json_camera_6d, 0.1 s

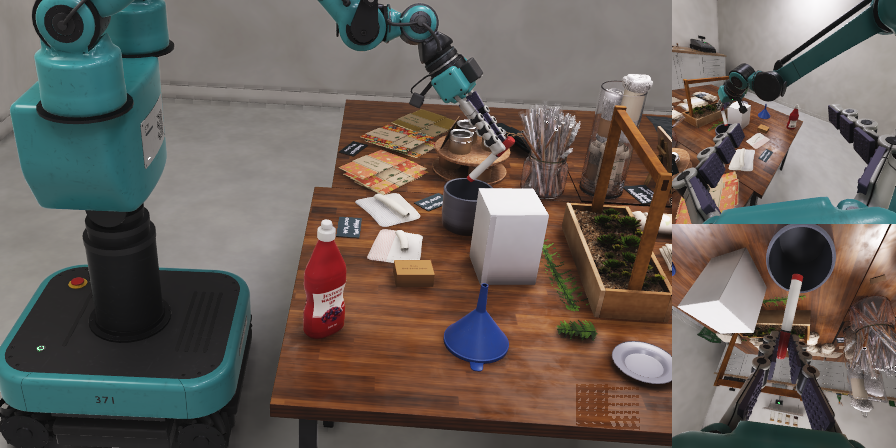R 294 -152 1379, 58 80 15, 40 -45 79, 15. L -60 -471 1495, 31 55 -78, -84 -23 -49, 116. Camera 745, 3 -86 -50
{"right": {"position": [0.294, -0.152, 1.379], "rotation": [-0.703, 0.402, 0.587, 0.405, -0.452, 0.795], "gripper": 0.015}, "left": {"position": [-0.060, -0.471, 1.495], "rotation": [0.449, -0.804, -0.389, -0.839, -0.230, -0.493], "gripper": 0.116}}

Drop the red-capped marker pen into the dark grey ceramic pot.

{"right": {"position": [0.283, -0.122, 1.402], "rotation": [-0.703, 0.402, 0.586, 0.405, -0.452, 0.795], "gripper": 0.011}, "left": {"position": [-0.060, -0.471, 1.495], "rotation": [0.448, -0.805, -0.389, -0.839, -0.230, -0.493], "gripper": 0.116}}
